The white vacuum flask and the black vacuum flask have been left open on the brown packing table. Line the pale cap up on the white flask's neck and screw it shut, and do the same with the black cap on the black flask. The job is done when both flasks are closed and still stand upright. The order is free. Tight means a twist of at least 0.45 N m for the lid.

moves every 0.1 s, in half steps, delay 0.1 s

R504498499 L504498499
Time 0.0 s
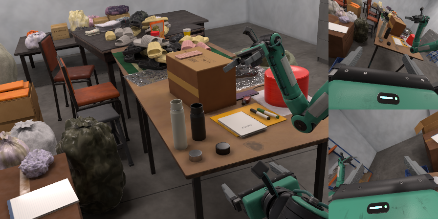C526 R556616565425516436446542573110e636691590 L537630418481522596595479524110e627667363

R501514504507502496500
R499540509518506490496
R497568516529510484500
R497588524537512478500
R497598528543514476500
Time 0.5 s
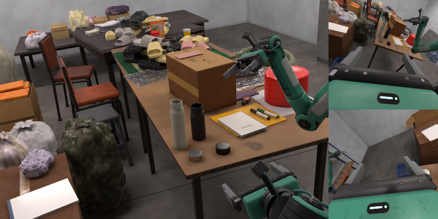C526 R555627568424533444454534582106e641690592 L537630418481522596595479524110e627667363

R497604528544516475495
R497604530544516475500
R499602530546516474500
R500600532546516474500
R498598532545516477496e526480523
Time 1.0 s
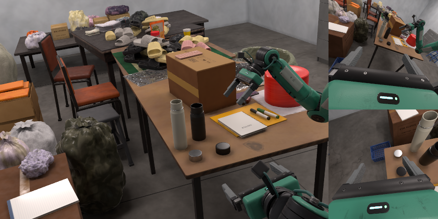C526 R554656576430568477472504596101e655686599 L537630418481522596595479524110e627667363

R498600532545516477500
R497602535545516477500
R492602534538514475500
R487602532529510474500
R485588524518506477500
